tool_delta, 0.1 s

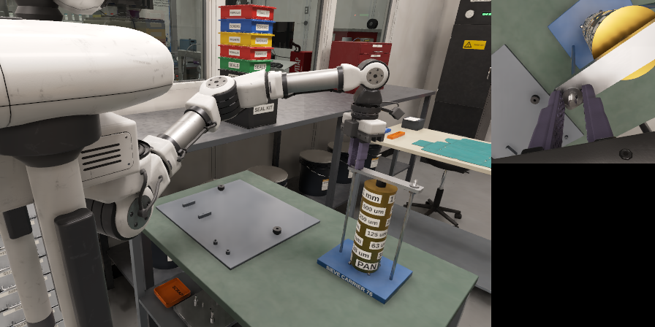R 298 301 795, 0 100 0, 33 1 -94, 20. Base. Camera 1440, 1 37 93, 100 -4 0

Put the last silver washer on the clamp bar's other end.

R500500500500500500516
